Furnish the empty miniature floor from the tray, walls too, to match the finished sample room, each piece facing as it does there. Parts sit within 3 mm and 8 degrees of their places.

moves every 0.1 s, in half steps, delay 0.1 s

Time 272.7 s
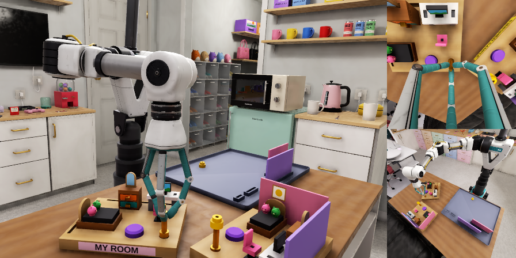C511 R489573392501600500583499444007t500488699i508504699m492504699e415493450

hold
hold
Ri492493496
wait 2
Rt500504498i496496498m504497498
Rt500501500i500500501m500500501
Rt500499500i501501500m499501500
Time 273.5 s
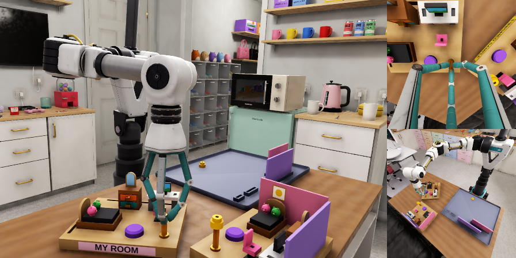C511 R489574392501600500583499444008t500488699i508504699m492504699e416493450

Rt500498500i501501500m499501500
Rt500498500i502501499m498501499
Rt500497500i502501500m498501500
Rt500492500i509505500m491505500
Rt500489500i511506500m489506500
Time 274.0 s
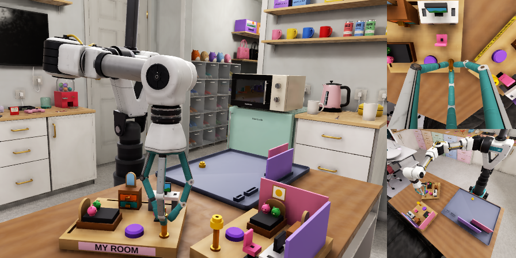C511 R489575392501600500583499444018t500483699i512507699m488507699e416493450

Rt500492500
Ri505503500m495503500
hold
hold
R500492504
R499486503
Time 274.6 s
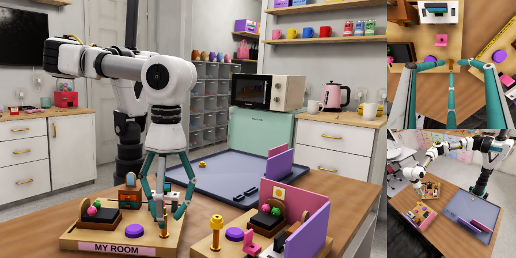C511 R489574392501600500583499444038t500475699i522513699m478512699e416493450

R500468504
R500446504
R502430517500498500500
R505426538
R510438570500496500500
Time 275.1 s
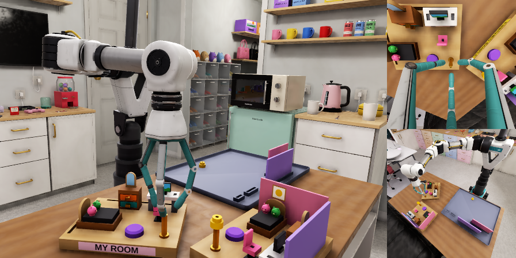C511 R489566394501600500583499444038t500475699i522513699m478512699e414489450

R515458601e464480496
R519476626501496502500
R521488641501496502500
R523494649
R522496652502496499500
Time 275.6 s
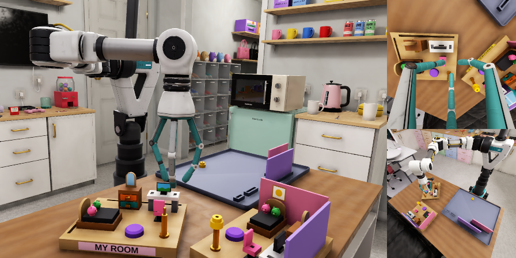C511 R493560416500600499584499446038t500475699i522513699m478512699e406487450

R523496653502494499500e487494500
R523498653
R523498653503494501500
R523498653
R523498653503496501500
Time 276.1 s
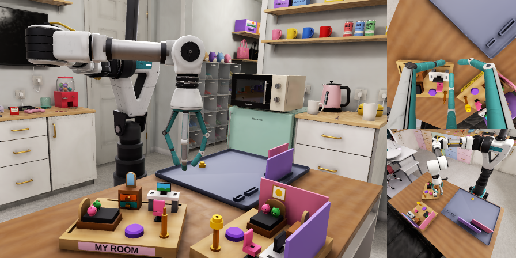C511 R498560446500600499586499449038t500475699i522513699m478512699e406486450

R523498653500496500500e530494502
R524498652500494500500e540492503
R523496651e550492505
R523498651503494501500e558494507
R522498652e567492512
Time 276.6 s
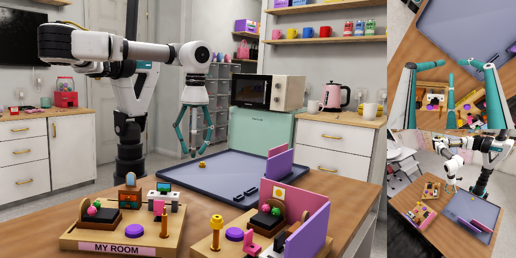C511 R503560475500600499588499452038t500475699i522513699m478512699e415484451

R522498652503496501500
R523498653502496499500
R523498653500494500500
R523498651
R521506643500494500500e591496531
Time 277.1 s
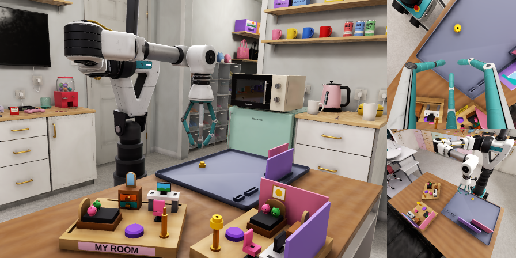C511 R508560504500600499589500455038t500475699i522513699m478512699e432482455

R519520630
R515540605503496501500
R511560576
R507572546
R502576526502498499500
